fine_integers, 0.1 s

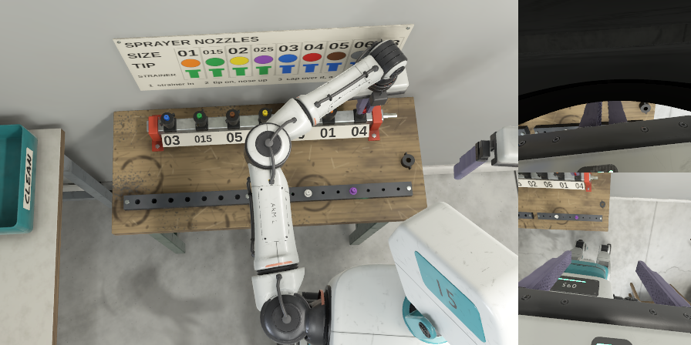R 300 -100 494, 0 0 -100, 0 -100 0, 128. L 551 67 121, -1 0 -100, 19 -98 0, 11. Base. Camera 46 279 1399, 25 2 -97, 6 -100 -1
30000,-9994,49414,-31405,-3,7,12800,55085,6685,12095,-31244,-3006,84,1075,0,0,0

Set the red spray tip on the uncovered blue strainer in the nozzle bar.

30000,-9993,49415,-31406,-3,7,12800,55094,6701,12088,-31241,-3007,82,2175,0,1,3
